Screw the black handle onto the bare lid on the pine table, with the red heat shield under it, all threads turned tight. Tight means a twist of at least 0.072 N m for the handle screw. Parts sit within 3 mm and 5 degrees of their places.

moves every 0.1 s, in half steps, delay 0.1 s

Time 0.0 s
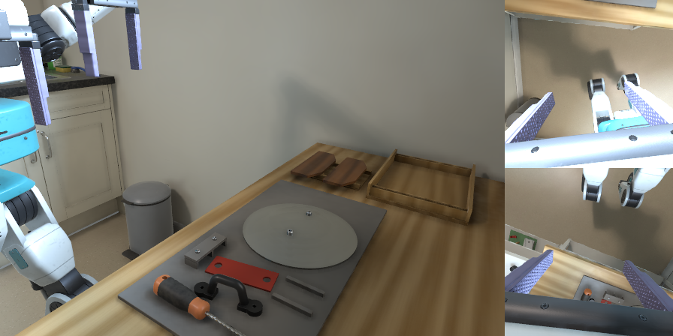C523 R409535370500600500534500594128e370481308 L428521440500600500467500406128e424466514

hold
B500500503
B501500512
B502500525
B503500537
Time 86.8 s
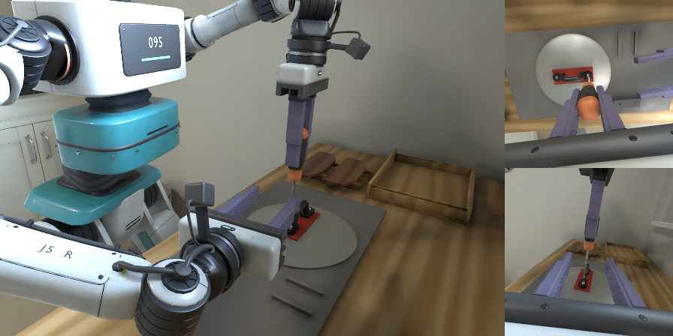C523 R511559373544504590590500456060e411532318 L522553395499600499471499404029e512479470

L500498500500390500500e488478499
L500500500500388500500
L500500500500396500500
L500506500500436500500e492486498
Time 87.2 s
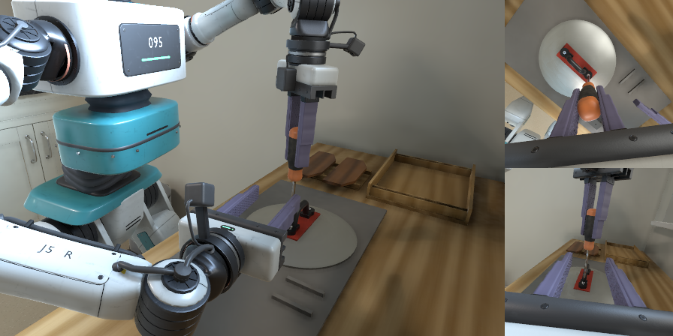C523 R511559373544504590590500456060e410532318 L522553395500600499552499415029e509475469

L500510500500478500500
L500508500
hold
hold
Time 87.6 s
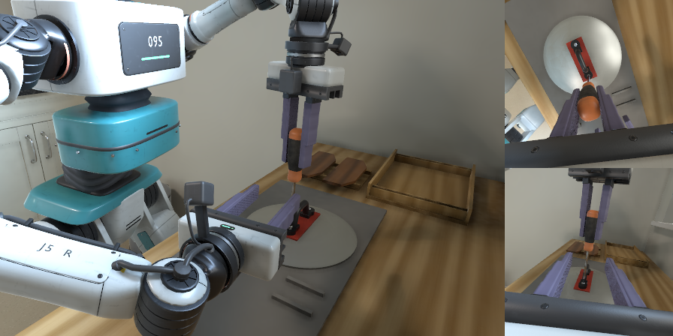C523 R511559373544504590590500456060e411532318 L522553395500600499568499426029e509473469

L500508500500550500500
L500508500500598500500
L502508500500614500500e514524503
L502508500500614502500e510522501
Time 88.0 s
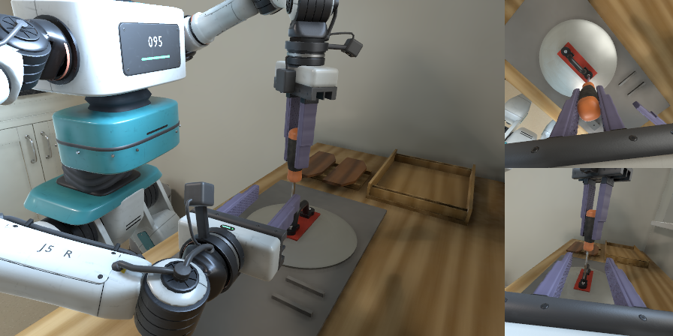C523 R511559373544504590590500456060e411532318 L522553395499600499517499401029e511477469

L500508500500616502500e512526501
L500508500500616500500e510522501
L500508500500616500500e510522501
L500508500500616502500e508522500
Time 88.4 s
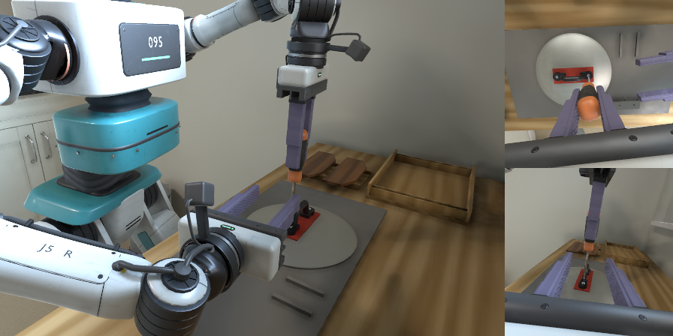C523 R511559373544504590590500456060e411532318 L522553395499600500436500423029e513481469

L500508500500616502500e508520500
L498508500500616500500e508520500
L498508500500616502500e506518500
L500508500500616502500e506518500
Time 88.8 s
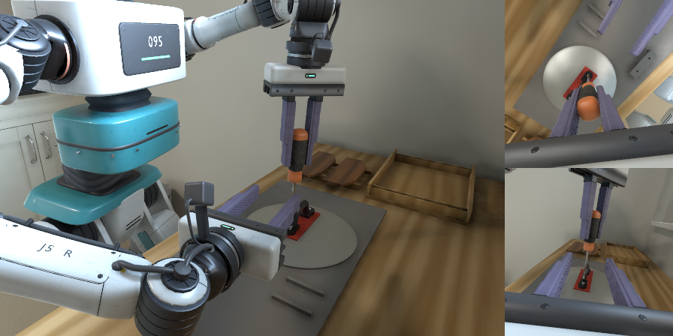C523 R511559373544504590590500456060e411532318 L522553395499600501400499499029e514484469

L498508500500618502500e506518500
L498508502500618502500e506516502
L498508502500616502500e506516502
L500508502500616502500e506516502
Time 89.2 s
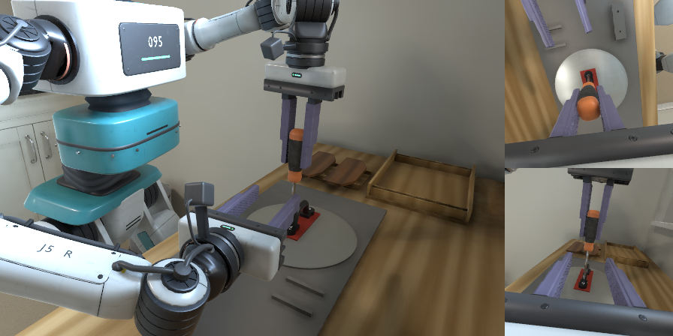C523 R511559373544504590590500456060e411532318 L522553395501600501435499576029e515487469

L500508502500616500500e508518502
L500508502500616500500e508516504
L500508502502616500500e504510504
L500508502502616502500e504514504
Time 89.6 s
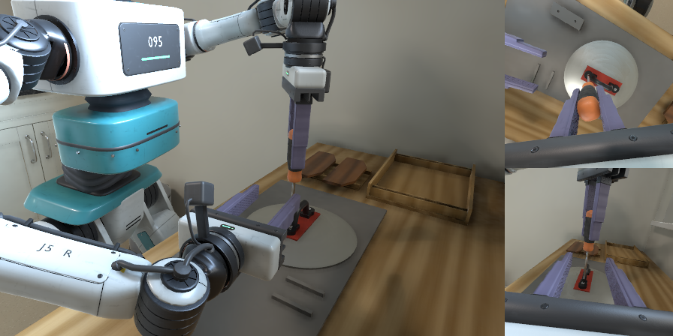C523 R511559373544504590590500456060e411532318 L522553395502600501516499599029e516489470

L502508502502616502500e504514504
L502508502500606500500
L500502502500560500500
L502496502500504500500
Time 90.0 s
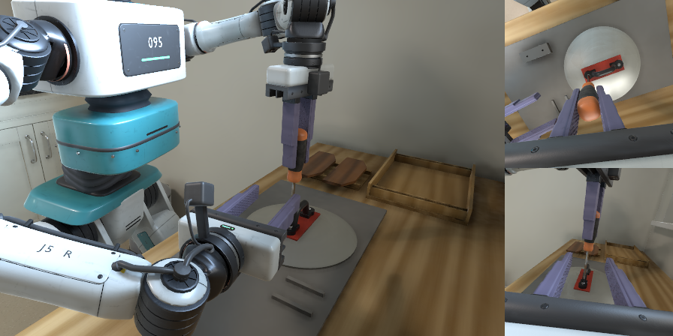C523 R511559373544504590590500456060e410532318 L522553395502600499575499566029e517491470

L502496500502448500500
L500496500502408500500e494488494
L498498500500392500500
L500498500500388500500
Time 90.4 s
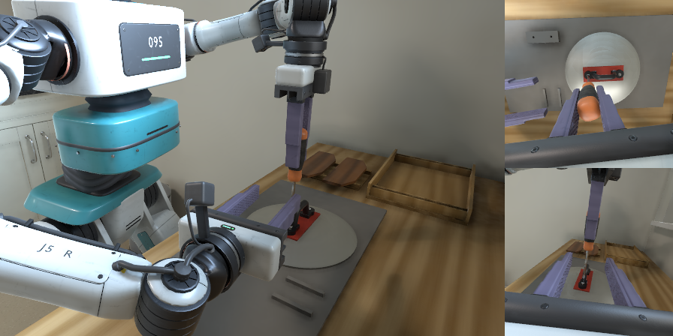C523 R511559373544504590590500456060e411532318 L522553395501600501526499597029e516489470

L500500500500388500500e494488496
L500500500500388500500
L500500500500388500500
L500500500500390500500e496488496
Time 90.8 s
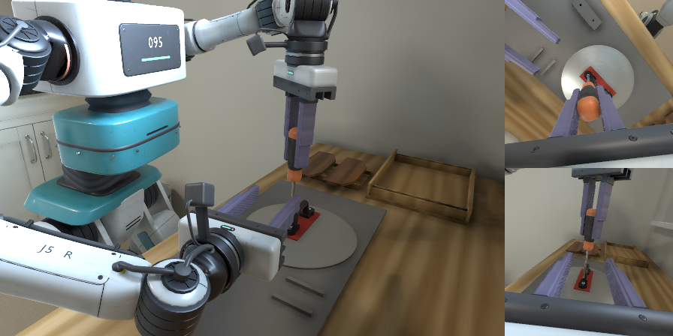C523 R511559373544504590590500456060e410532318 L522553395500600501444499583029e515488469

L500500500500390500500
L500498500500388500500e496488498
L500498500500388500500
L500500500500388500500e496488498
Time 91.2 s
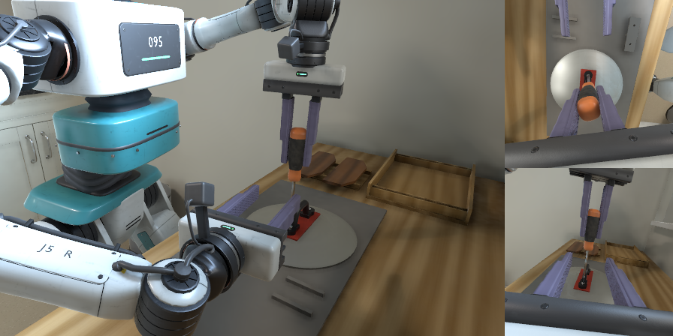C523 R511559373544504590590500456060e411532318 L522553395500600501401499512029e514485469

L500500500500388502500
L500500500500388502500e494482500
L500500500500388500500
L500500498500388500500
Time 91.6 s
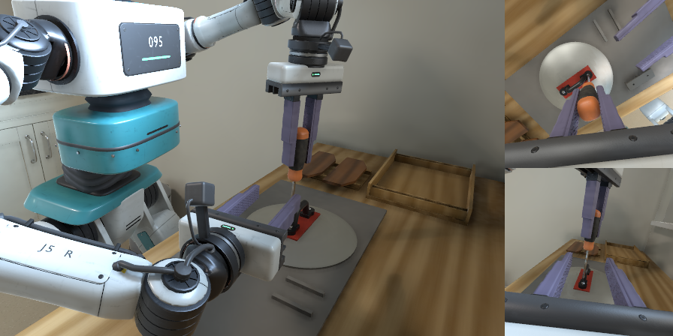C523 R511559373544504590590500456060e411532318 L522553395498600500426499433029e513481469

L500500500500388500500e492482500
L500498500500388500500
L500498500500390500500e490478501
L500500500500390500500
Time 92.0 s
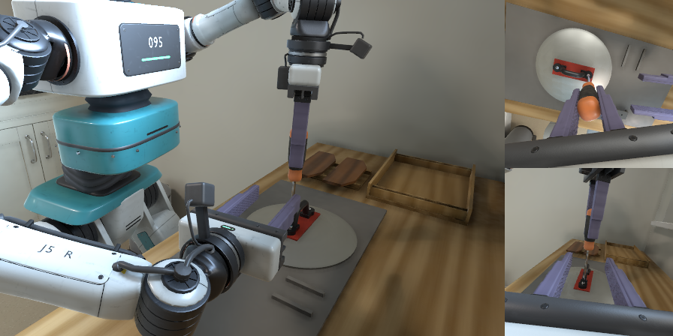C523 R511559373544504590590500456060e410532318 L522553395499600499502499400029e511477470

L500500502500388500500
L500500502500396500500e488480499
L500504500500436500500
L500510500500478500500
